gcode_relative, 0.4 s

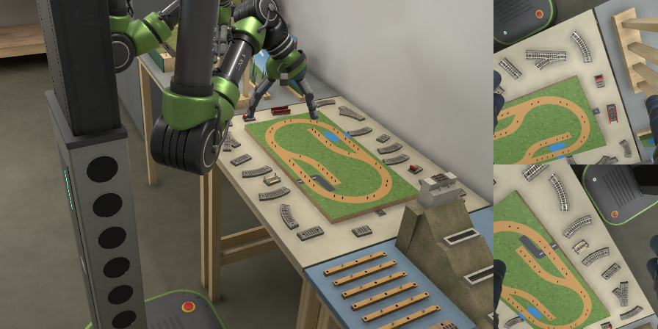R 306 -118 1127, 0 0 -100, -87 50 0, 126, tips 0 -75 146, 12 74 147, -12 74 147. L 346 302 1125, 0 0 -100, 50 87 0, 126, tips 0 75 145, 12 -74 147, -12 -74 147. Base. Camera -266 -982 1663, 41 73 -55, 88 -46 4

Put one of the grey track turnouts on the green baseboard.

M100 (base) 97.5 14.1 -10.1
